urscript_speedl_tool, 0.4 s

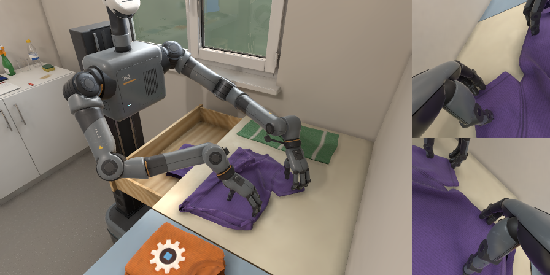R 120 753 669, 2 100 -1, 89 -2 -46, 90, tips 17 -6 124, 28 100 124, 6 100 124, -17 100 121. L 321 749 771, 0 100 0, -28 0 96, 41, tips 16 -18 124, 26 -76 125, 6 -76 125, -15 -76 121. Base. Camera 911, -1 57 82, 100 2 0

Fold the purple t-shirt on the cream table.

speedl(in_tool([0.000, -0.004, 0.015, 0.01, 0.03, -0.02]), a=5) # right
rq_move(17) # right
set_thumb([0.000, 0.000, 0.000]) # right
set_index([0.000, 0.000, 0.000]) # right
set_middle([0.000, 0.000, 0.000]) # right
set_ring([0.000, 0.000, 0.000]) # right
speedl(in_tool([0.003, -0.002, 0.019, 0.00, 0.00, 0.00]), a=5) # left
rq_move(145) # left
set_thumb([0.000, 0.000, 0.000]) # left
set_index([0.000, 0.000, 0.000]) # left
set_middle([0.000, 0.000, 0.000]) # left
set_ring([0.000, 0.000, 0.000]) # left
set_base([0.000, 0.000, 0.000])
